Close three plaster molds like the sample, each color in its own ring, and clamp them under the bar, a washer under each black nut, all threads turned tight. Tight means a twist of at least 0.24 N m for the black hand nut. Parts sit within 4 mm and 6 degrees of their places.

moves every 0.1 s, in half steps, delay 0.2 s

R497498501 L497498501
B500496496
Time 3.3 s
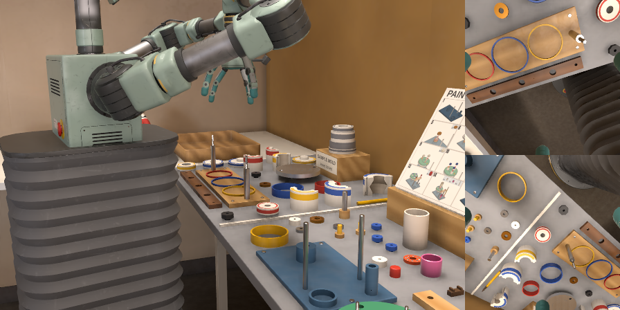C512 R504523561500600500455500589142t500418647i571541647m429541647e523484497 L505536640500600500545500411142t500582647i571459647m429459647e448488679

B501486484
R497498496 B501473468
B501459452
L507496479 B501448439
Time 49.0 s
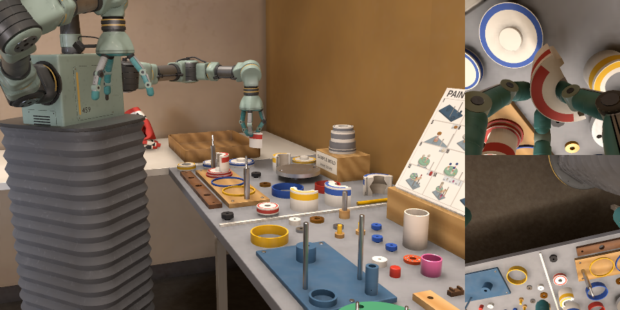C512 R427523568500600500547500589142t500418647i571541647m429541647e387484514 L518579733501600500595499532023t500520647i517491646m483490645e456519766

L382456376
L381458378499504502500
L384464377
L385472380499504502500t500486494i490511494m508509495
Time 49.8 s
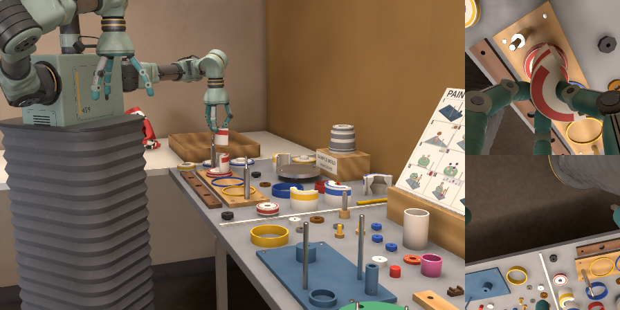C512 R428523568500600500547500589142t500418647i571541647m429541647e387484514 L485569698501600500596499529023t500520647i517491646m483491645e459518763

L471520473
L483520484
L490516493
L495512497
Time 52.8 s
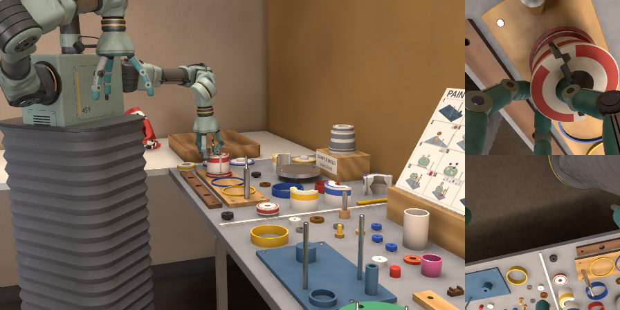C512 R428523568500600500547500589142t500418647i571541647m429541647e387484514 L479593690504600505595494531023t500520647i517491647m483491645e467525756

L502498501
L500498500
hold
hold
Lt500489495i493508496m505506497
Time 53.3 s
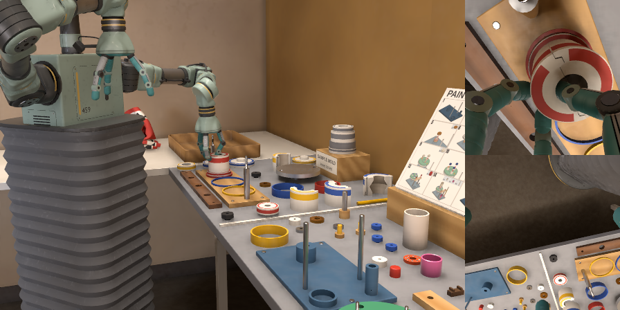C512 R428523568500600500547500589142t500418647i571541647m429541647e387484514 L480593691504600505595494530023t500520647i517491647m483491646e467525757

Lt500496499i498503499m501502499
Lt500501500i501500500m499500500
L497496501t500502500i502499500m498499500
Lt500503500i503499500m497499500
L497494501
L498490499
L498486499i501499500
L498476499499500502500t500500499m501500500
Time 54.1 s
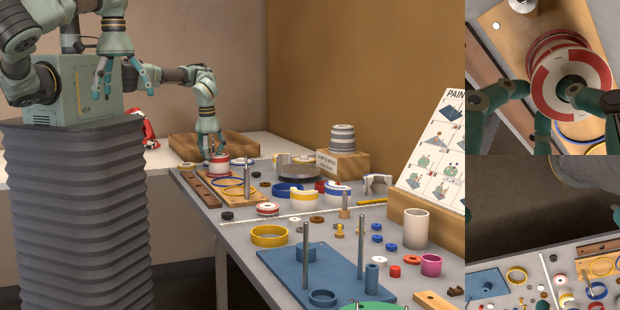C512 R428523568500600500547500589142t500418647i571541647m429541647e387484514 L480593691504600505595494531030t500524648i520489647m480489646e467525757

L497464501496500503500m500500501
L497454501494500503500m500499501
L497448501492500507500t500499500
L497456501492500507500
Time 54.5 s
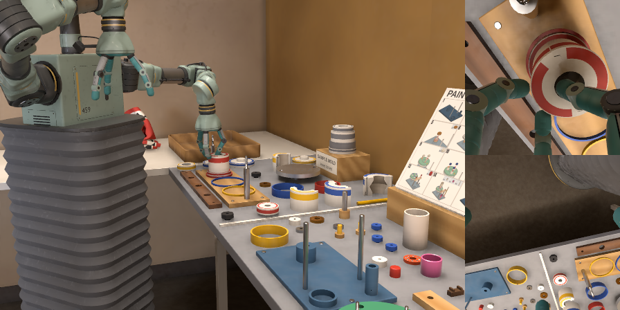C512 R428523568500600500547500589142t500418647i571541647m429541647e387484514 L480590691504600505595495531031t500524647i521489647m480489646e467524757

L498466499
L498478499
hold
hold
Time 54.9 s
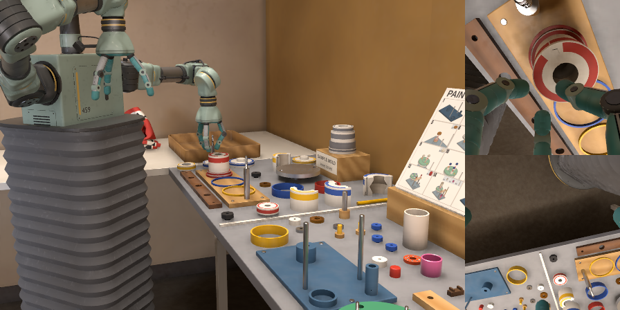C512 R427523568500600500546500589142t500418647i571541647m429541647e387484514 L480584691501600501595499531031t500523647i521488647m480488647e465522759

hold
hold
B500501499
B504504490
B511511473
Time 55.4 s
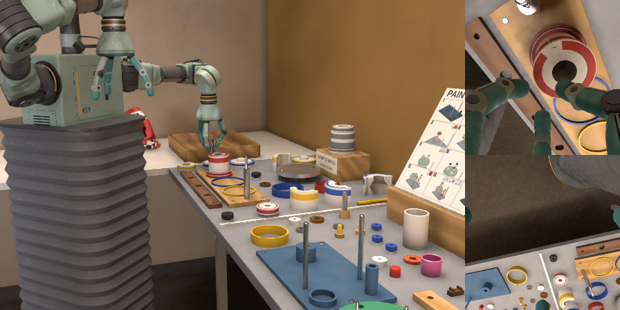C512 R428523568500600500547500589142t500418647i571541647m429541647e387484514 L480582691500600500595500531031t500523647i521488647m480488647e464521759

B520519454
B526524441
L508504502499500502500 B529526435
B527525438
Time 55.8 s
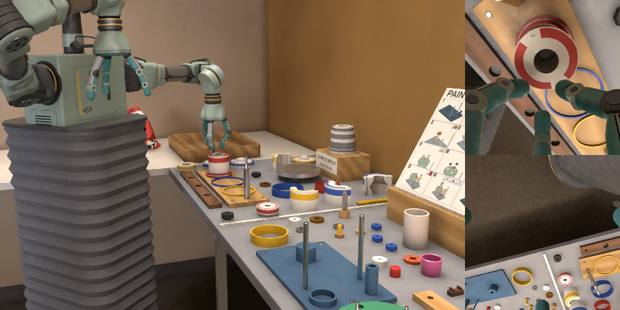C512 R426523566501600500552499585142t500418647i571541647m429541647e383484515 L487582685501600500597499524031t500523647i521488647m480488647e477522754

L495496502 B522522448
B515515465
B507506483
hold
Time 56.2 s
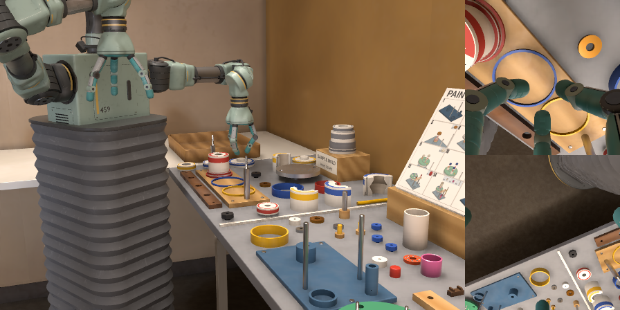C512 R429523561500600500566500575142t500418647i571541647m429541647e376484519 L508583669500600500600500508031t500523647i521488647m480488647e507522739

hold
hold
hold
hold
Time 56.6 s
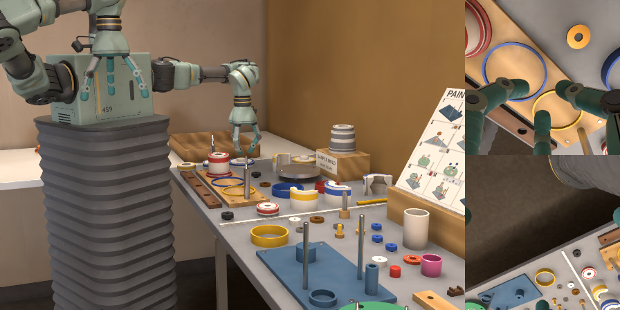C512 R426523560501600500568500573142t500418647i571541647m429541647e373484519 L509582665500600500600500505031t500523647i521488647m480488647e512521736

hold
hold
hold
hold
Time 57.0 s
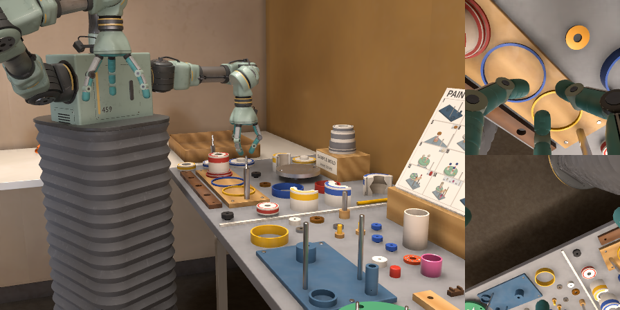C512 R428523560500600500568500573142t500418647i571541647m429541647e374484519 L510583665500600500600500505031t500523647i521488647m480488647e512521736

hold
hold
L501498503500498500500
L509498516500490500500t500509500i507496500m493496500
